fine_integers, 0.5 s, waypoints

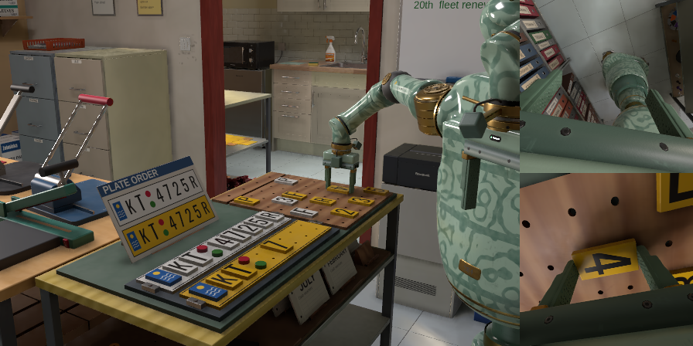R -9 -780 39, 2 1 -100, -57 82 -1, 75. L 364 266 357, 0 0 -100, 0 -100 0, 110. Base. Camera 939 810 629, -37 -89 -28, -92 38 -1
-898,-78012,3948,-9251,29825,-1,7493,36426,26567,35692,31416,-1,-40,11000,0,0,0

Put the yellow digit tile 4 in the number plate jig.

2325,-74939,6934,-12754,28526,16,6496,36419,26589,35693,31410,-2,-41,11000,-1,-11,-2
